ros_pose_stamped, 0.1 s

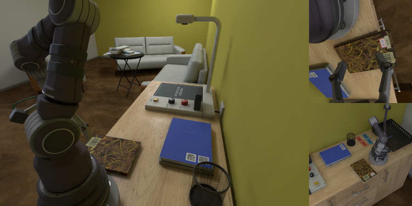R 30 136 936, 20 -11 -97, -62 76 -21, 57. Camera 45 -261 1215, 43 77 -47, 87 -49 0
pose: {position: {x: 0.0296, y: 0.1359, z: 0.9359}, orientation: {x: -0.335, y: 0.935, z: -0.084, w: 0.075}}
gripper: {position: 0.0567}

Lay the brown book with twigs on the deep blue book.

pose: {position: {x: 0.0296, y: 0.1359, z: 0.9358}, orientation: {x: -0.335, y: 0.935, z: -0.084, w: 0.073}}
